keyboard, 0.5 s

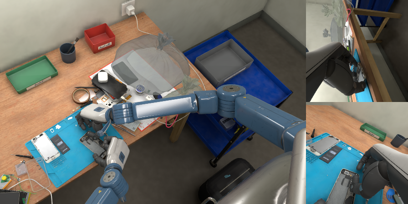R -129 1321 623, -19 96 -19, -76 -1 66, 8, tips 25 45 155, 25 88 156, 9 62 106, -14 57 94, -30 55 85. L -50 1304 538, -59 66 46, -61 1 -79, 39, tips 19 -24 176, 21 -105 178, 9 -62 94, -14 -59 85, -30 -58 76. Camera 1323, 11 85 52, 99 -13 0

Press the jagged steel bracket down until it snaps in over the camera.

R> d2 r1 w3 L> x15
